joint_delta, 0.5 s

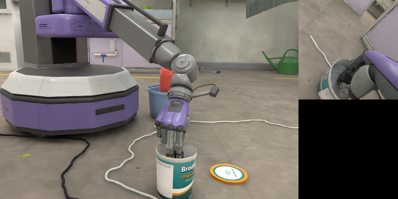R joints 1 65 214 -42 -54 86, 740 -100 117, 0 0 -100, 43 -90 0, 23, tips 15 27 122, 24 65 123, 7 66 123, -8 29 64, -17 31 56. Torso joints 116. Camera 1134 -574 402, -71 67 -23, 68 73 2

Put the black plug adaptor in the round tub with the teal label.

R500495503498504504503t500498500i500502500m500501500r500500499l501500500
